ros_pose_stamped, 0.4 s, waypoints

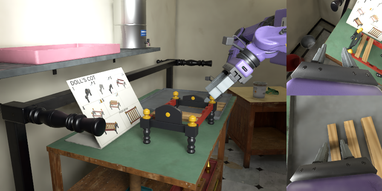R 369 -398 788, 55 -30 -78, -48 -88 0, 40. L 542 259 1027, 70 -10 -71, -14 -99 0, 50. Base. Camera 793 993 1204, -5 -97 -25, -100 5 -1
right_pose: {position: {x: 0.3694, y: -0.3983, z: 0.7877}, orientation: {x: 0.914, y: -0.232, z: 0.323, w: 0.082}}
right_gripper: {position: 0.0399}
left_pose: {position: {x: 0.5421, y: 0.2587, z: 1.0272}, orientation: {x: 0.922, y: -0.064, z: 0.380, w: 0.027}}
left_gripper: {position: 0.0503}
base: {forward: 0.0000, left: 0.0000, turn_left: 0.000}

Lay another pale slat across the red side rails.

right_pose: {position: {x: 0.3699, y: -0.3984, z: 0.7842}, orientation: {x: 0.914, y: -0.232, z: 0.323, w: 0.082}}
right_gripper: {position: 0.0000}
left_pose: {position: {x: 0.5421, y: 0.2591, z: 1.0271}, orientation: {x: 0.922, y: -0.064, z: 0.380, w: 0.027}}
base: {forward: 0.0000, left: -0.0001, turn_left: 0.000}
